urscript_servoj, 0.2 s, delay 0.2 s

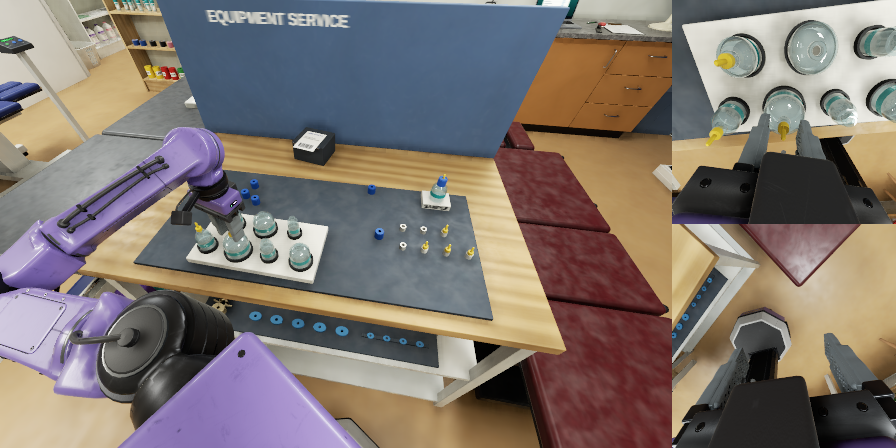R joints 136 73 66 120 -24 -127 95, 400 -300 212, 0 0 -100, -8 -100 0, 94. L joints 105 126 89 131 -43 -130 66, 257 497 107, 0 0 -100, 23 -97 0, 34. Torso joints 698. Base. Head 41 48. Camera 110 52 573, 51 44 -74, 65 -76 0
servoj([2.3731, 1.2768, 1.1535, 2.0929, -0.4168, -2.2153, 1.6668]) # right
rq_move(0) # right
servoj([1.8268, 2.1955, 1.5487, 2.2911, -0.7420, -2.2701, 1.1544]) # left
rq_move(162) # left
set_torso([0.698])
set_base([0.000, 0.000, 0.0000])
set_head([0.7124, 0.8326])

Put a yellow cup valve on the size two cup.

servoj([2.3721, 1.2759, 1.1535, 2.0915, -0.4175, -2.2145, 1.6656]) # right
servoj([1.7292, 2.1168, 1.7395, 2.2609, -0.5635, -2.3548, 1.2601]) # left
set_base([0.000, 0.000, 0.0001])
